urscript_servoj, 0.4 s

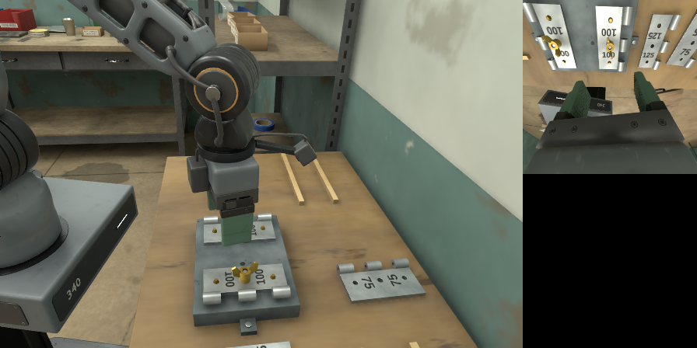R joints 4 7 119 0 54 -30, 428 -22 1017, 0 0 -100, 44 -90 0, 70. Torso joints 503. Base. Camera 506 -398 1319, -8 85 -52, 99 11 3
servoj([0.0616, 0.1226, 2.0757, 0.0042, 0.9391, -0.5210])
rq_move(65)
set_torso([0.503])
set_base([0.000, 0.000, 0.0000])

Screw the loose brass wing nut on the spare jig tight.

halt
